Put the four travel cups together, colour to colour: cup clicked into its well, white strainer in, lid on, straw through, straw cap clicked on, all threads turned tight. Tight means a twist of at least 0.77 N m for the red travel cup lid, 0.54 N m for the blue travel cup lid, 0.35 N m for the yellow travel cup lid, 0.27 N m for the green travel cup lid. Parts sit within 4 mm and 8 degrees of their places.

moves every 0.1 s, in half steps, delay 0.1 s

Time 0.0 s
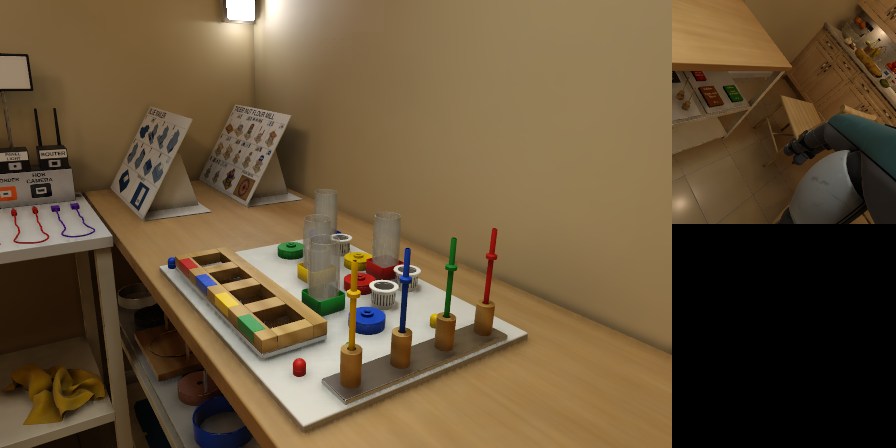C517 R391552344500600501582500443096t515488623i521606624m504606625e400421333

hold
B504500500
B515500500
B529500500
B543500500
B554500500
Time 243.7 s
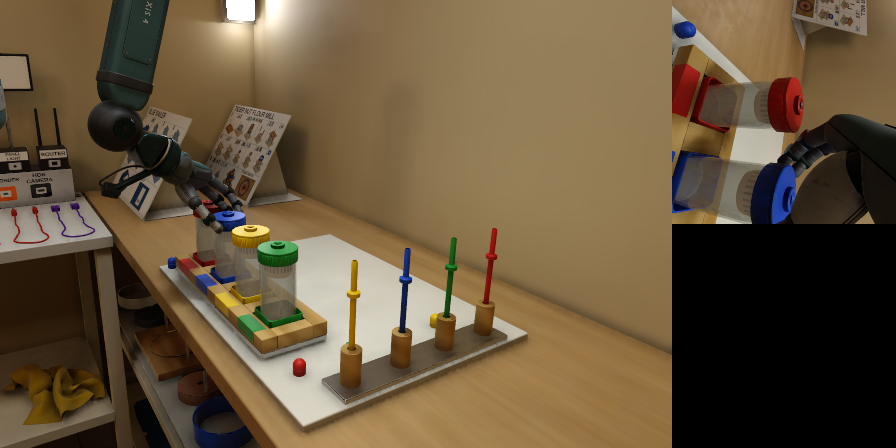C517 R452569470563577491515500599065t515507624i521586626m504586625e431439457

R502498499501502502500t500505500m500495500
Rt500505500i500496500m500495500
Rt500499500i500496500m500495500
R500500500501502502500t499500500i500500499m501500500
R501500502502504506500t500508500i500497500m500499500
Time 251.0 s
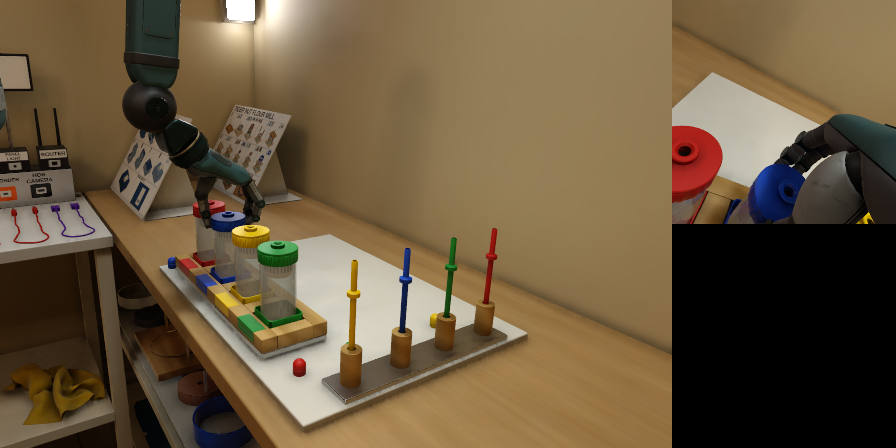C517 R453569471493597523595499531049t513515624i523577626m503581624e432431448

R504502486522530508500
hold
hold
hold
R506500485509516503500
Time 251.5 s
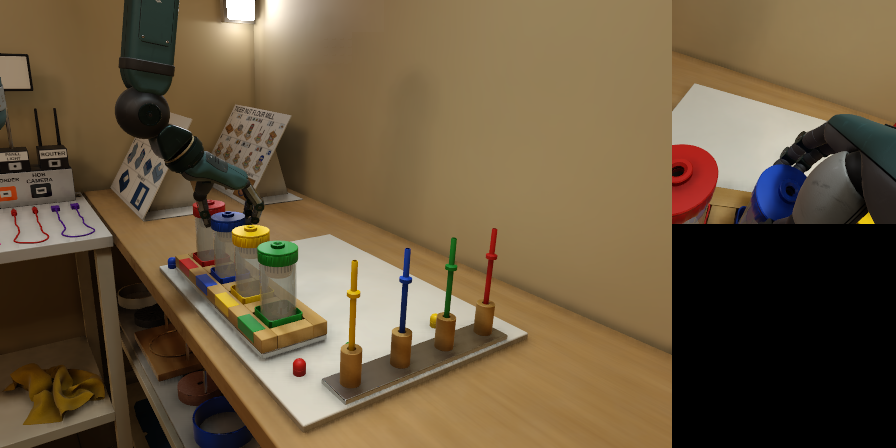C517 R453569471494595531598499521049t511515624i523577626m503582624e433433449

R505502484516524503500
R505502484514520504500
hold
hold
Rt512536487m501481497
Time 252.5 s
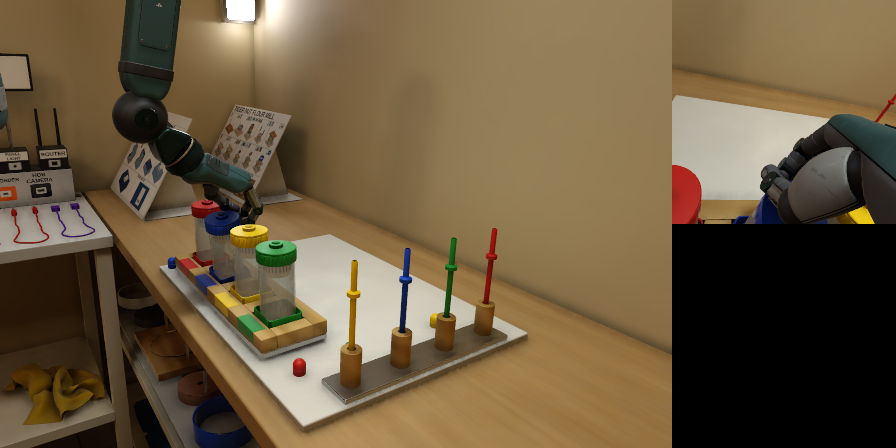C517 R455569470497592539599499511000t534551613i520560622m503569623e435434447

Rt499476508i500512502m499511501
Rt493466509i500514502m500513501
R497504497500500500500t487459505i500518501m501515501
Rt483460502i501516501m501509501
Rt485483500
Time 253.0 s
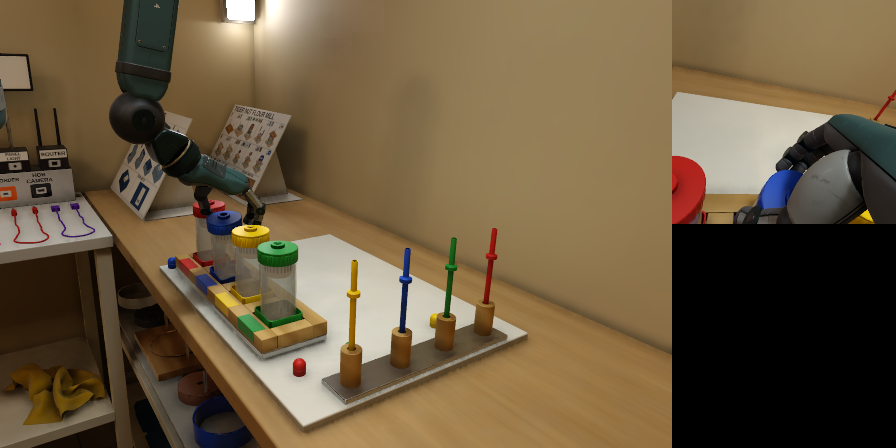C517 R453570470496592539599500510070t524502624i520585625m503590625e435435448

Rt492501500
Rt497508501i500502500m501500500
R500488500t499505501
R500468500
R498454501492490496500t499501500
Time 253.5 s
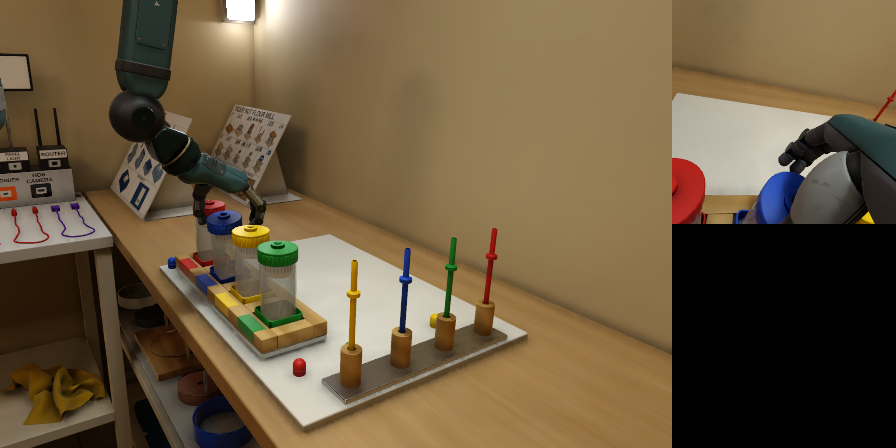C517 R453567470496592539599500510072t516503624i521589625m504590625e433432447

R499450503480474490500
R498462507465452482500
R498482511449432475500
R498496511447424474500
R497502509452428476500
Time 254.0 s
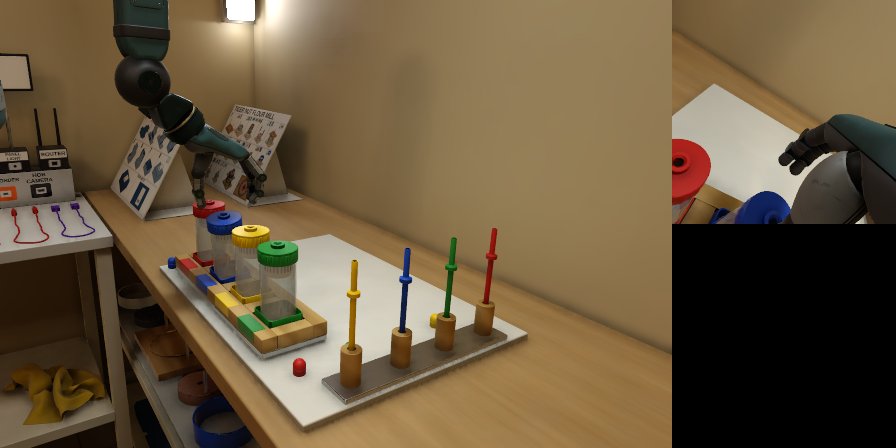C517 R453560470502600506584495554071t515504624i521589625m504590625e424421444

R496502506464444481500
R495502504477462487500
R497500503487478492500
hold
hold
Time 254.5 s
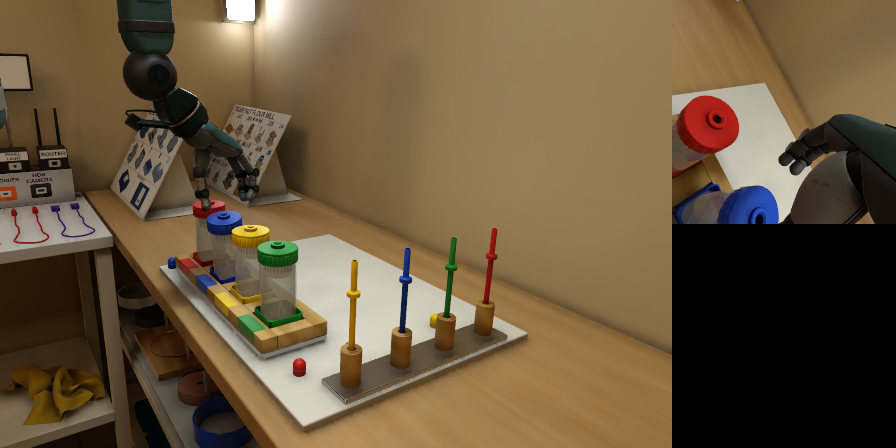C517 R453560470515598489562500578071t515504624i521589625m504590625e422420445

hold
Rt500496500i500504500m500504500
hold
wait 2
R498508494
R496522487500502500500
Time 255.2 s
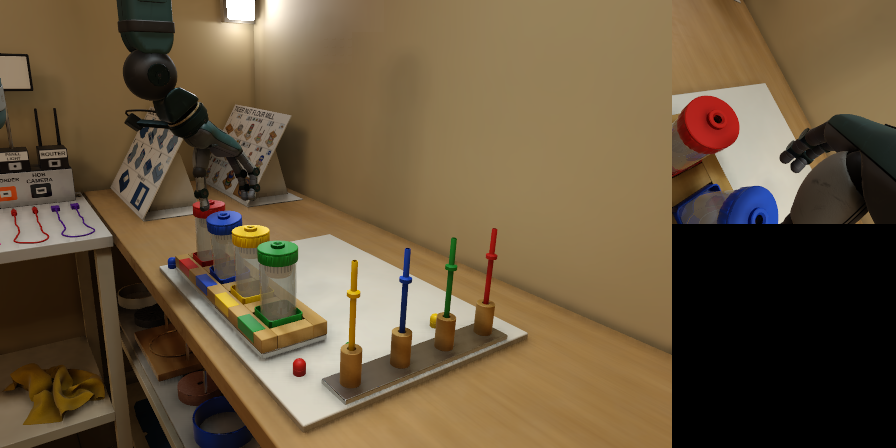C517 R453560470514598489562500578078t515500624i521593625m504594625e423420445

R497536484
R499542490500502500500
R499532498
R500516500
hold
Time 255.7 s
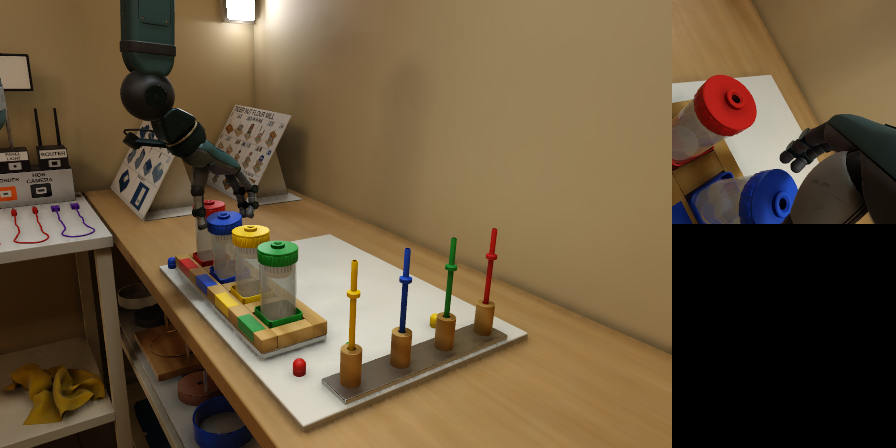C517 R452568468514598489563500577078t515500624i521593625m504594625e428428448

R499500498
hold
Rt500506500i500495500m500495500
hold
Ri500495500m500495500
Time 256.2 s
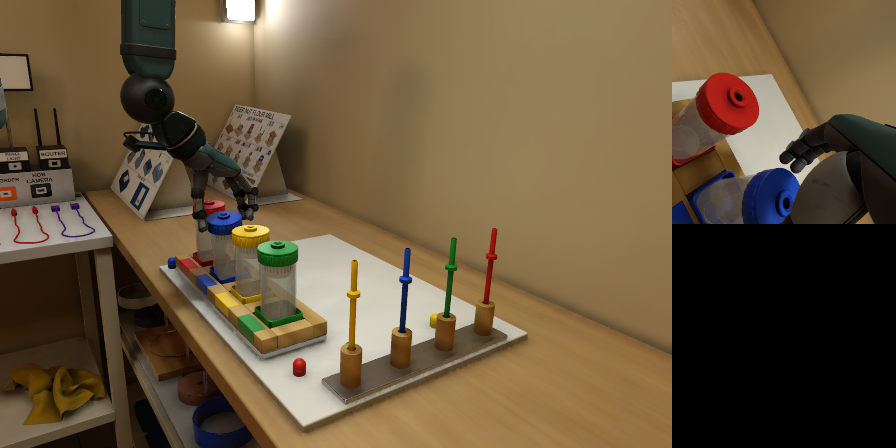C517 R452568468514598489563500577071t515504624i521590625m504590625e428428448

Rt500505500i500495500m500495500
Rt500505500i500495500m500495500
Rt500505500i500495500m500495500
Rt500505500i500501500m500495500
Rt500505500i500501500m500495500
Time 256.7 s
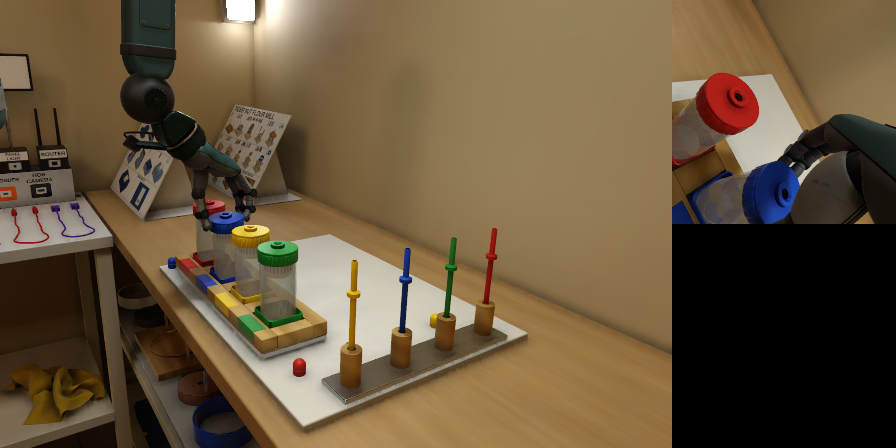C517 R452568468514598489563500577058t515511624i521584625m504583625e428428448

Rm500495500
Rt500501500i500498500m500500501
Rt500504500i500496500m500499500
Rt500506500i500495500
Rt500507500i500495500m500497499
Rm500496499
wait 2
R502500506500498500500
R501502510
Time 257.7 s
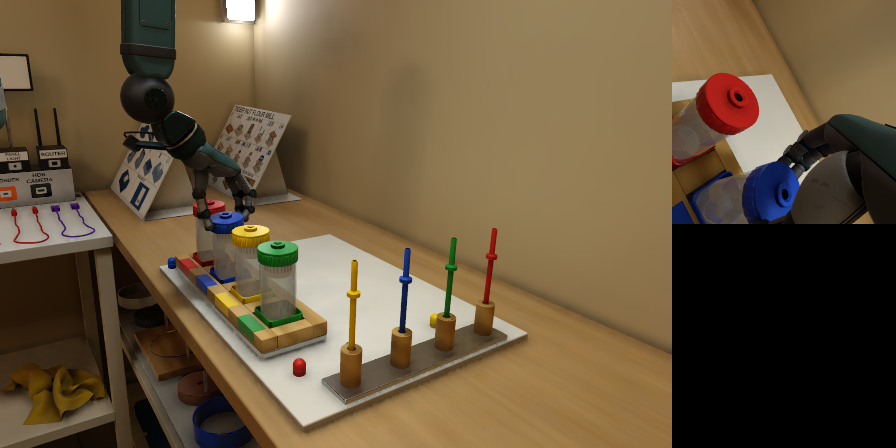C517 R452568468514598489563500578054t515513625i521583625m504582625e428428448

R503502509
R501500504
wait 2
R501500502t501505500i500497500m500498500
Rt500502500i500499500m500499500
Rt500499500i500501500m500501500
Rt500497500i500503500m500503500
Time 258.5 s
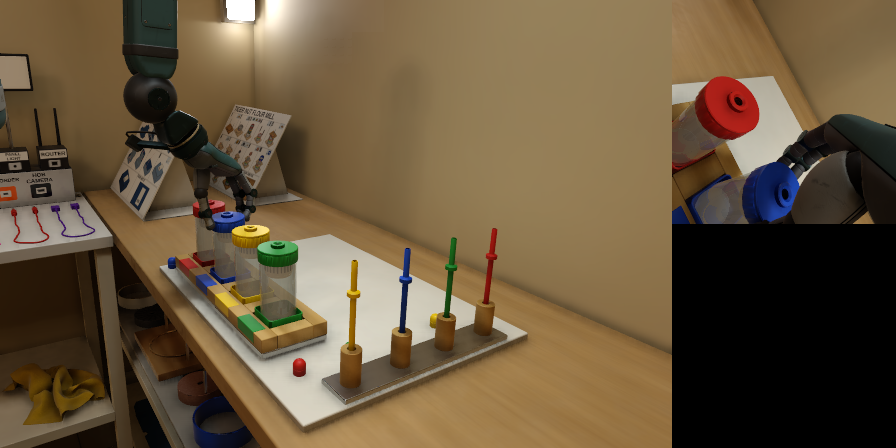C517 R453568469514598489563500578056t515512625i521583625m504582625e428428449

Rt500495500i500505500m500505500
Rt500487500i500511500m500511500
Rt500489500m500509500
Rt500493500i500505500
R500498500
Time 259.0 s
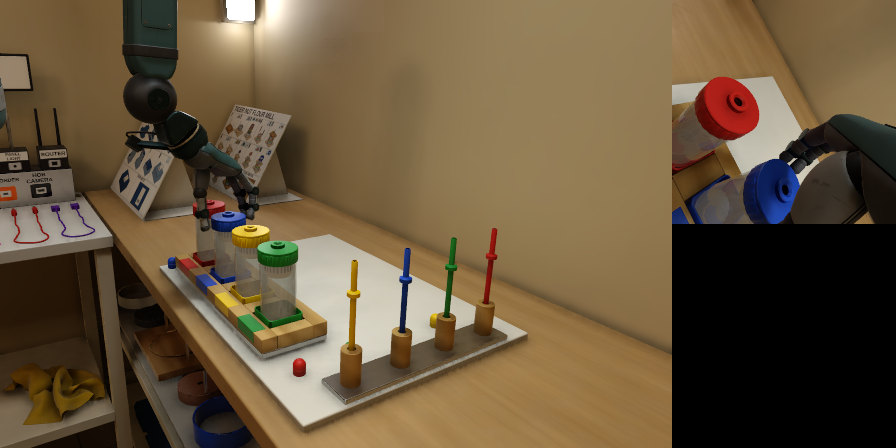C517 R452568469514598489563500578079t515500625i521594626m504593625e428428449

R501486502
R501472504
R501464504500498500500
R501466504
R501480504
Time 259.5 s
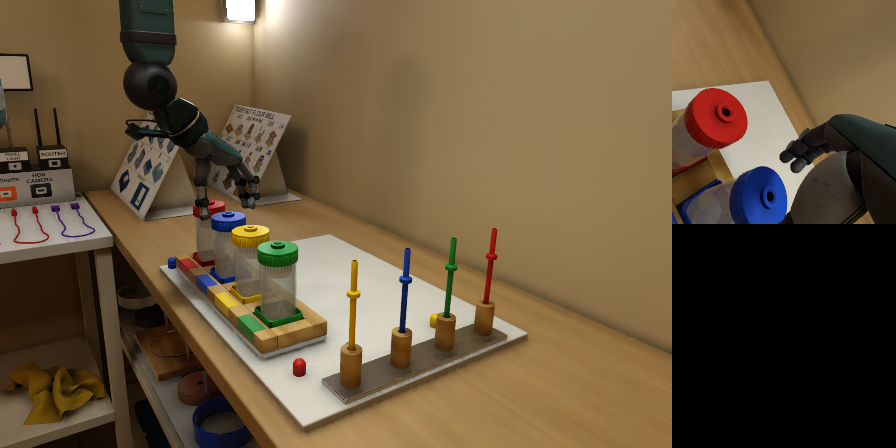C517 R453562470515598489562500578080t514499625i521594626m504594625e424422446

hold
R500500500
hold
hold
hold
R500516500t501503500i500496500m500495500
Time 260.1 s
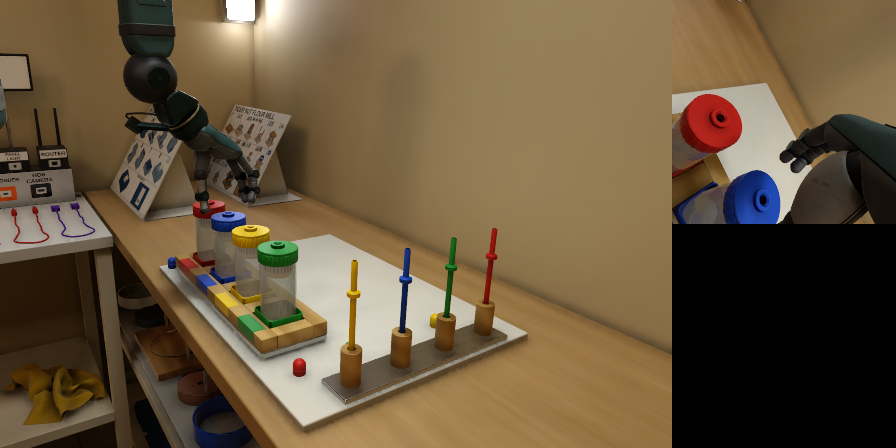C517 R453561470515598489562500578080t514499625i521594626m504594625e423421446

R500532500
R500538500i500496500m500495500
R500534500t500502500i500496500m500497500
R500520500t500503500
hold
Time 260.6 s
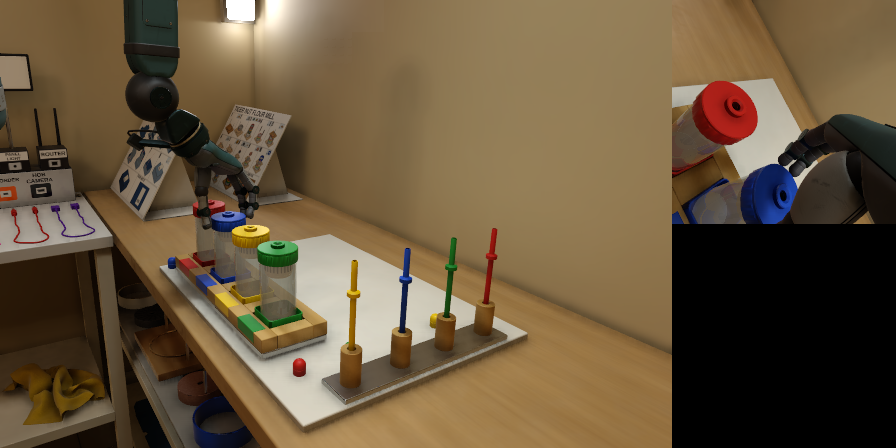C517 R453569470514598489562500578069t515503625i521588626m504587625e428428450

R500500500
Ri500499500m500499500
Rt500502500i500496500m500495500
Rt500503500
Ri500496500m500495500
R500500500501502502500t500503500i500496500m500495500
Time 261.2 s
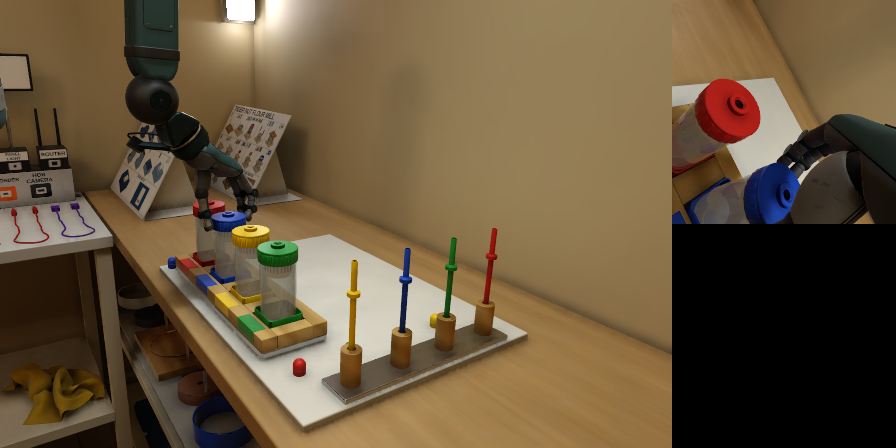C517 R453569470515598489562500578061t515507625i521583626m504582625e428428450

Ri500495500m500495500
Rt500503500i500495500m500495500
R500500500501502502500t500503500i500495500m500499500
R502500499501504502500t500498500i500495500m500501500
R502500499503508503500t500513499i500491499m500495499
